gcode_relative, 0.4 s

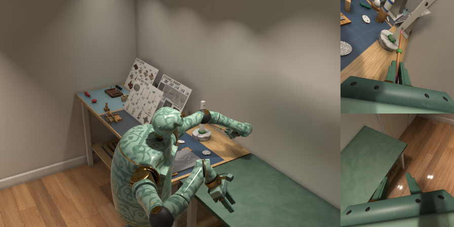R 486 -254 312, 61 -1 -79, -2 -100 -1, 46. L 380 743 142, -58 68 -45, 47 73 50, 9. Base. Camera 529 -1589 1368, -20 88 -43, 97 23 0

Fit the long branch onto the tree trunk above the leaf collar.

T2 G91 G1 X-4.2 Y1.8 Z-2.6 A0.7 B0.8 C-0.5 S0.0
